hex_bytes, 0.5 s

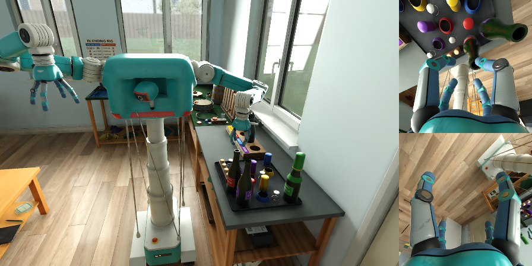R -511 245 743, 0 100 0, 99 0 14, 126, tips 0 -73 123, 72 0 123, 0 72 123, -72 0 123. L 205 501 936, 1 100 2, 42 1 -91, 51, tips 0 32 123, 32 0 123, 0 -32 123, -32 0 123. Base. Camera 793, 1 44 90, 100 -2 0

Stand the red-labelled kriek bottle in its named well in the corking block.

80080080080080080000080080080080080080080080080080080080074289A8677FC7FA73797C800800800800800800800800800800800800800800800
